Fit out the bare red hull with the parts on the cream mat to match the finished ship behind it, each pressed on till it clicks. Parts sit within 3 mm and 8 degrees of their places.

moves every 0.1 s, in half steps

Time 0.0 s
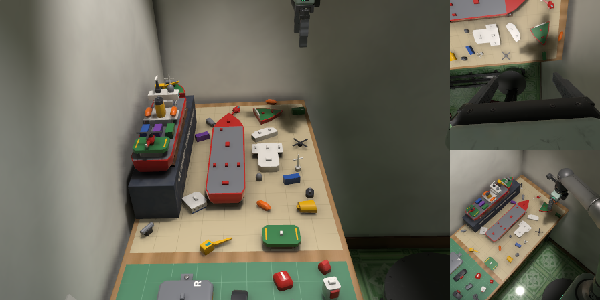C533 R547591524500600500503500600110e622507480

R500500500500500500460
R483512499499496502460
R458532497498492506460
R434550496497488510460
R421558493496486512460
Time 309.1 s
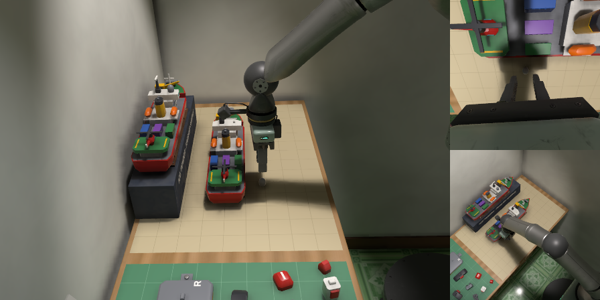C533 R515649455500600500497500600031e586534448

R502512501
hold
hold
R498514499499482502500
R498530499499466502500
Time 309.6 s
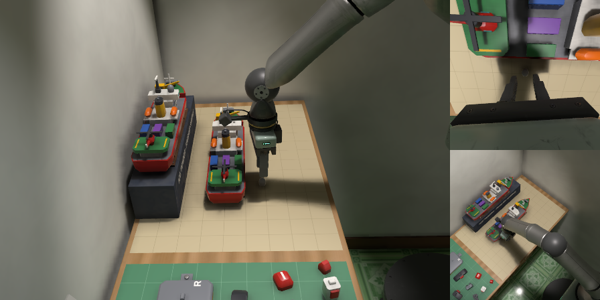C533 R515651455500600500492500600031e585535448

R499540502500472500500
R497540500500484500494
R500534497
R500526500
R502514501
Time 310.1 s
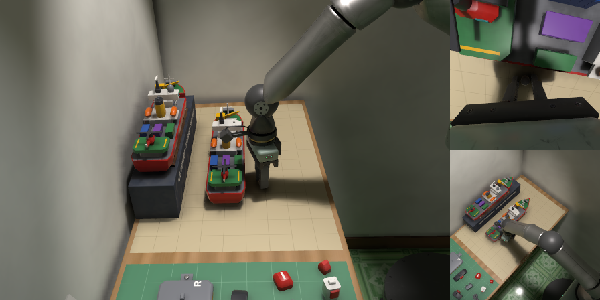C533 R514661455500600500477500597025e581541450

hold
hold
hold
R500500500500500500497
hold
R500500500500500500497
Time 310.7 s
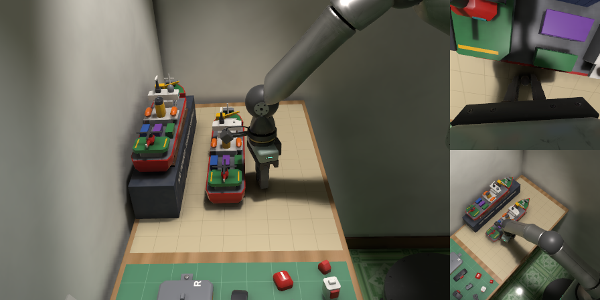C533 R515661455500600499477500597022e581541450

hold
R500500500500500500497
hold
R500500500500500500497
hold
R500500500500500500497
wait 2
R499472502
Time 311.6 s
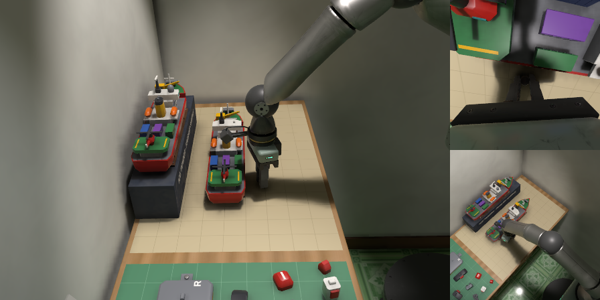C533 R515661455500600499477500597017e581541450

R495442509500502500500
R485430534500506500500
R477436561500512500500
R470440576500516500500
R467440579500516500500
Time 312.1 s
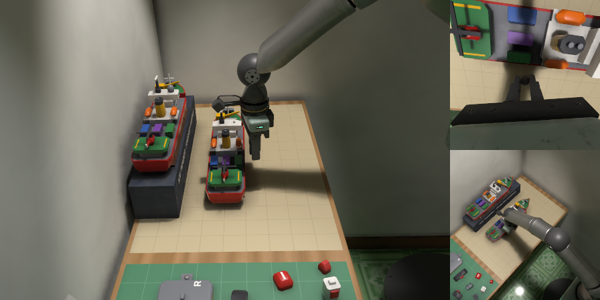C533 R510644467499600500485500599017e584535456

R465442582500516500500
R466444583500516500500
R467446582500516500500
R468452577500514500500
R476484558500510500500
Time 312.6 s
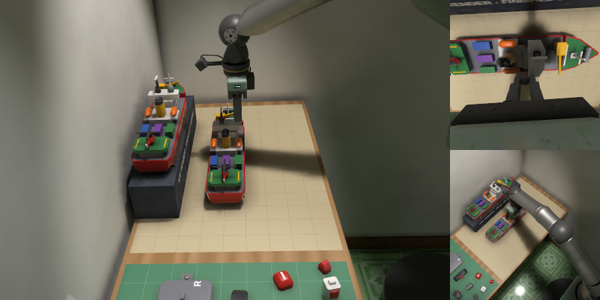C533 R500629489499600500500500600017e582538466

R486518533500506500500
R493522512
hold
hold
R501506498503502500495
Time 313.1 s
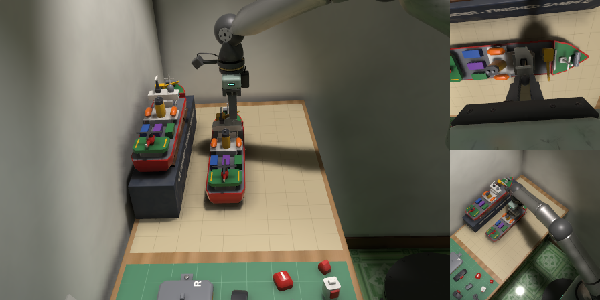C533 R498632493499600500503500600017e580542469

R503512500
R500512500
R499510502
R500512500
R501512498
